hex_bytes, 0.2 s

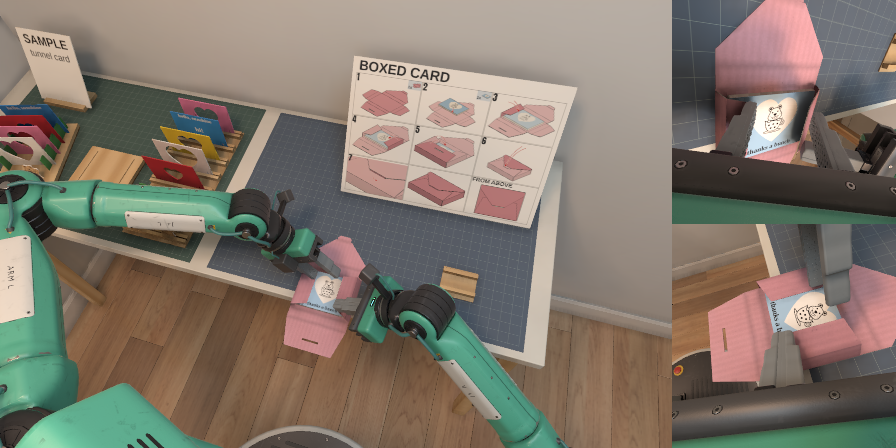R -43 874 332, -70 64 32, 41 0 91, 0. L -80 873 404, 55 81 -17, 78 -58 -24, 53. Base. Camera 914, -5 86 51, 100 6 0

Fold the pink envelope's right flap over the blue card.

7A07FB82A7928A0857FF380381B871B587F4801833800800800
